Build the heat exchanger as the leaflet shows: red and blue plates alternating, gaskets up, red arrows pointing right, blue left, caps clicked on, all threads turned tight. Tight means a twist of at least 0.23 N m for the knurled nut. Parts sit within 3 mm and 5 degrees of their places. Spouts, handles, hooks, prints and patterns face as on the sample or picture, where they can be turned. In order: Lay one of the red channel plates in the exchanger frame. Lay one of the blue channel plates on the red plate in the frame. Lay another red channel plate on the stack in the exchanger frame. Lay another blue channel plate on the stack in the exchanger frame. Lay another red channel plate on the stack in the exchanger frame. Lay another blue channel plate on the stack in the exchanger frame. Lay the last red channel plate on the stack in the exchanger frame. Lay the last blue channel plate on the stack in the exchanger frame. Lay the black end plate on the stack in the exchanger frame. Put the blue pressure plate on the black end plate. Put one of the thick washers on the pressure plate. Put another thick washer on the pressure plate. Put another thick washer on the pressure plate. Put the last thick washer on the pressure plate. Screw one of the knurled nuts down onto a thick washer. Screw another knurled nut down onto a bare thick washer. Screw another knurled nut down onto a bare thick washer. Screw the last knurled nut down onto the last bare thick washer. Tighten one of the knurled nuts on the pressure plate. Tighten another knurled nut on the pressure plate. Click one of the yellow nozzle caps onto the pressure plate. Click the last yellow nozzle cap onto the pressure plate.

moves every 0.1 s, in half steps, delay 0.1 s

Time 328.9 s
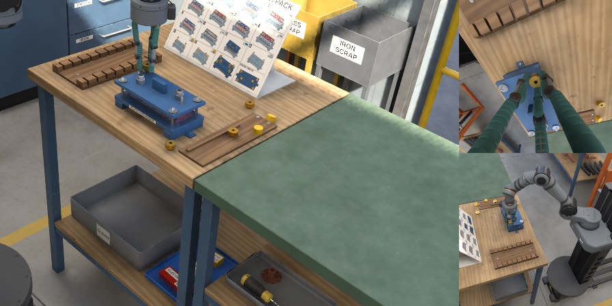C534 R461708663499600500544500590026e418599647

R501498502498610499500
R501498502498610499500
R501498502499608498500
R502498501499610498500
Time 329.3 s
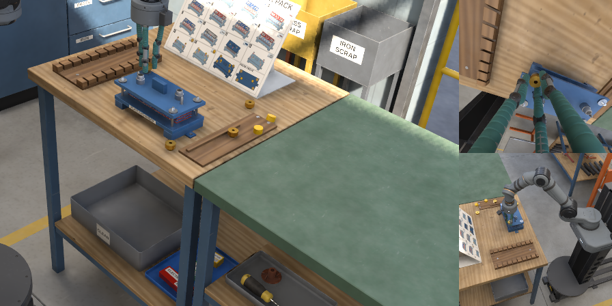C534 R461708663499600500593501537026e418599649

R502498501499610498500
R502498501500608500500
R502498501500606500500
R500498500498588499500
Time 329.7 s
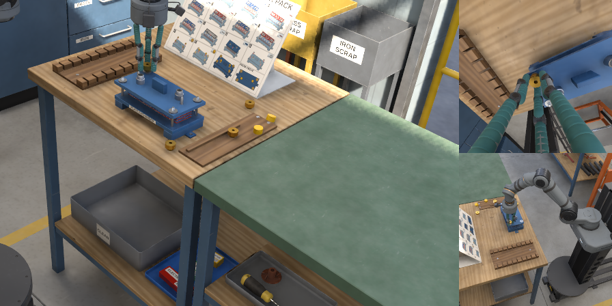C534 R461708663500600500585501448026e416599651

R500498500498562499500
R500498500500532500500
R500498500500510500500
hold
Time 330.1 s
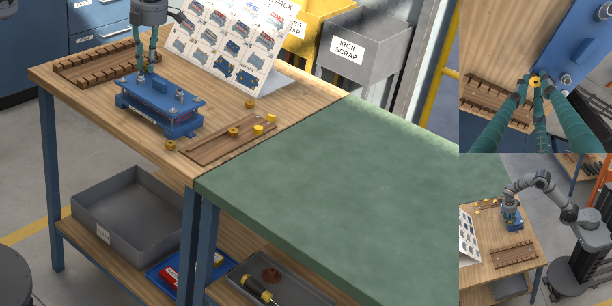C534 R461709663500600500551500414026e416600652

hold
R500498500500476500510
R500498500500450500508e505496491
R500500500500422500500
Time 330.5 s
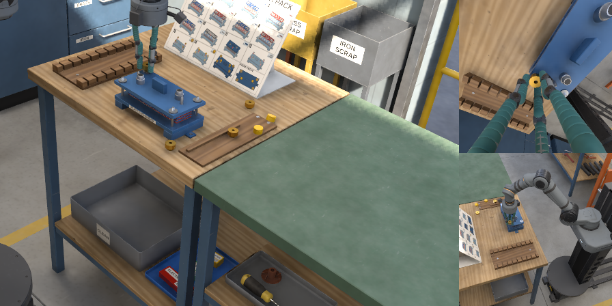C534 R461708663500600500557500418028e416600652

R501502498500400500500
R500500500500392500500
R499500502500390500500
R500500500499388502500
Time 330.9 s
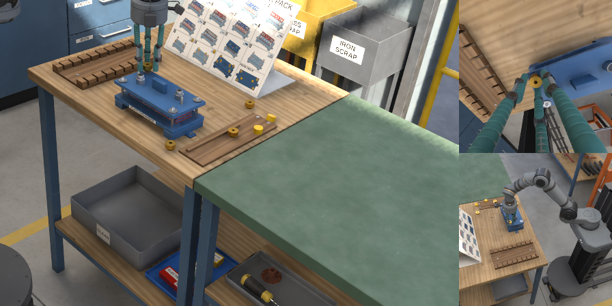C534 R461708663500600500593500463034e417599650

R501500498499390502500
R500500500502390501500
R500500500502390501500
R500500500500390500500
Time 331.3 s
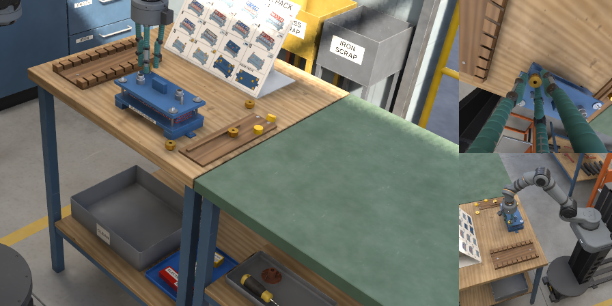C534 R461708663500600499589500545034e418599648

R500500500500390500500
R500500500499390502500
R500500500499390502500
R500500500500390500500
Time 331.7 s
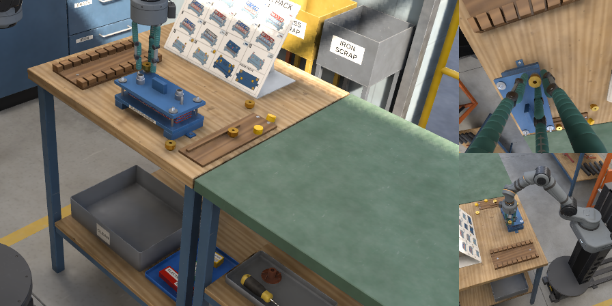C534 R461708663500600499516501599034e418599647

R500500500502390501500
R498500499501390502500
R500500500499390502500
R502500501500390500500
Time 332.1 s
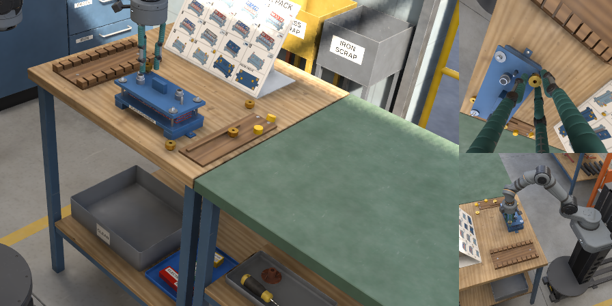C534 R461708663500600500446500584034e419599645

R500500500500390500500
R500500500500390500500
R500500500500390500500
R500500500499388502500
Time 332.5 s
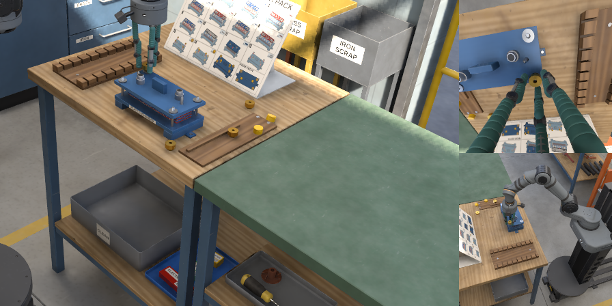C534 R461708663501600500400501506034e419599643

R500500500499388502500
R500500500500390500500
R500500500500394500500
R500500500500414500500
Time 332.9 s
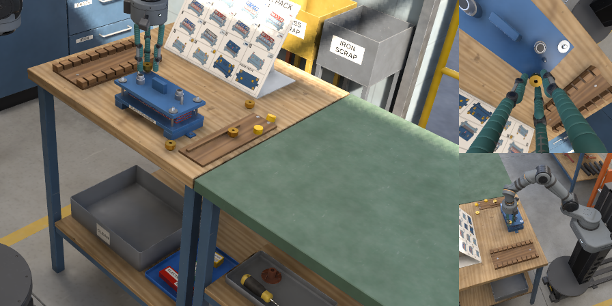C534 R461708663500600500430500429034e419600642

R500500500500442500488
R500500500500492500500
R500500500500540500500
R499500502502580501500
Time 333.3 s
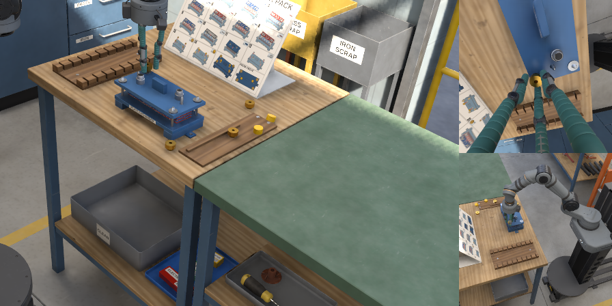C534 R461708663500600500464500407029e419600641

R501500502500604500500
R501500502500614500492e501500502
R501500502500616500500
R501500502501618498500
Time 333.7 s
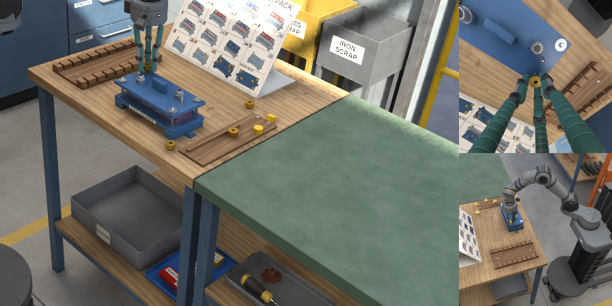C534 R461708663500600500417500444027e419600642

R501500502501618498504
R501500504501616498500
R501500502501614498500
R501500502501614498500
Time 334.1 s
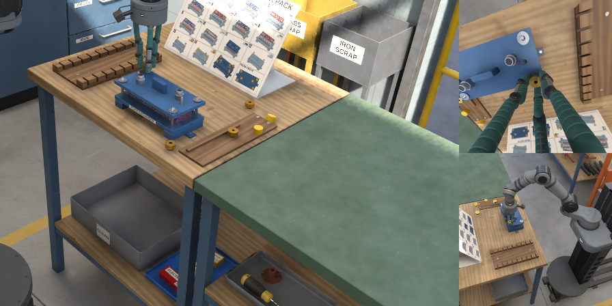C534 R461708663500600500408500539026e419599643

R501500502501616498500
R501500502501616498500
R501500502501614498500
R501500502501616498500
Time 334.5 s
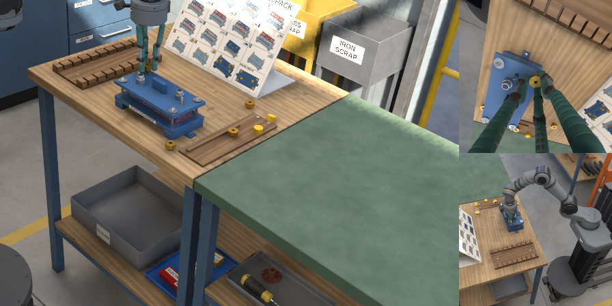C534 R461709663500600500471500596026e419599645

R501500502501616498500
R501500502498614499500
R501500502498616499500
R502500501499616498500
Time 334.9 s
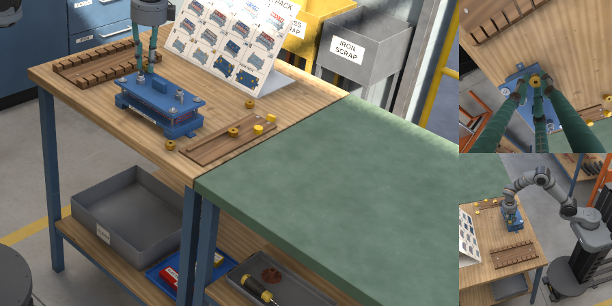C534 R461709663499600500546500589026e418599647

R502500501499616498500
R502500501501616498500
R502500501501616498500
R502500501498616499500
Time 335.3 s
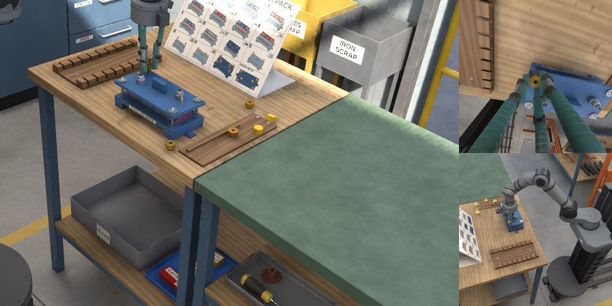C534 R461709663499600500599501510026e417599649

R500500500498616499500e497500503
R500500500498614499500
R500500500500610500500
R500500500500592500500
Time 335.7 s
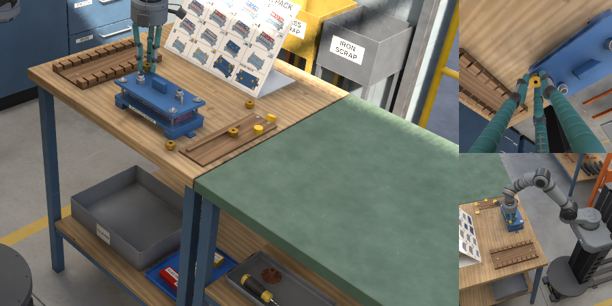C534 R461709663500600500572500430026e417599651

R499500502500566500500
R499500502500536500500
hold
hold
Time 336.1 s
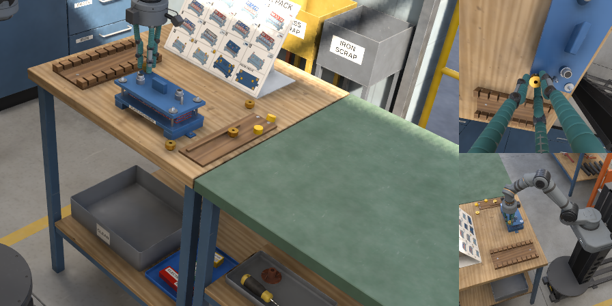C534 R461709663500600500528500404026e416600652

R499500502500474500510
R499500502500446500508
R499500502500418500500
R500500500500396500500
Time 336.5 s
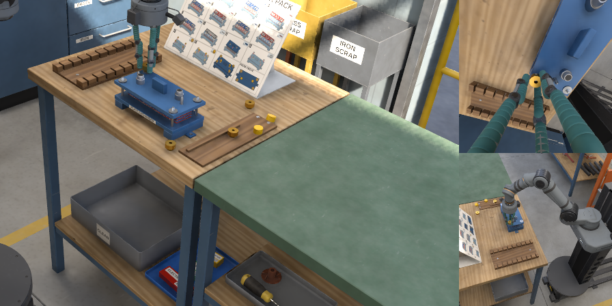C534 R461709664500600500545500411031e416600651

R501500498500386500500
R501500498500384500500
R500500500500384500500
R500500500502384501500
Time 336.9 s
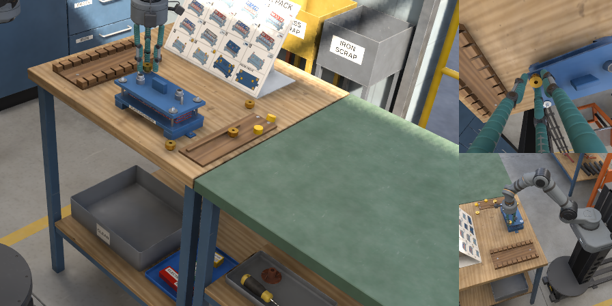C534 R461709663500600500596500473035e417599650

R500500500501384502500
R501500498499384502500
R500500500500386500500
R500500500502384501500
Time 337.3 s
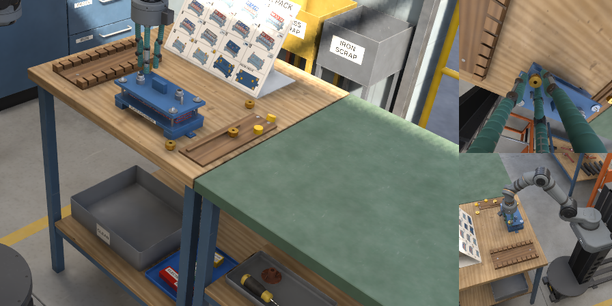C534 R461709663500600499582501557035e418599648

R500500500502384501500
R500500500500386500500
R500500500500384500500
R500500500499384502500
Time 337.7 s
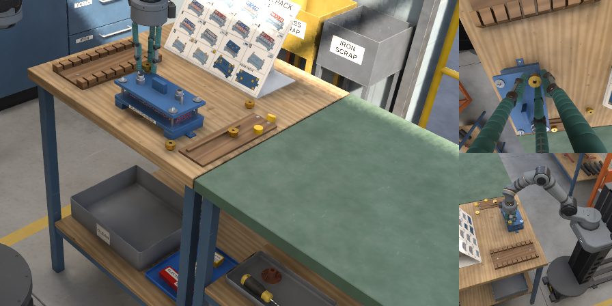C534 R461709663500600500519500598035e418599646

R500500500499384502500
R500500500500384500500
R500500500502384501500
R500500500499384502500
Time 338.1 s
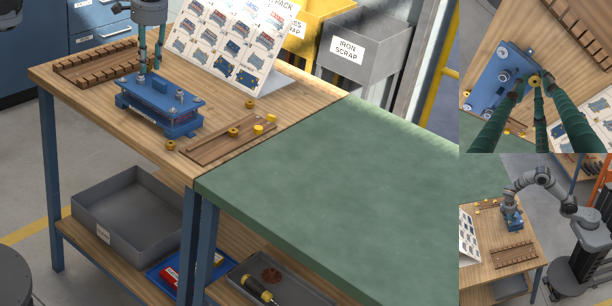C534 R461709663501600500428501569035e419599645

R500500500500386500500
R500500500500384500500
R500500500499384502500
R500500500499384502500
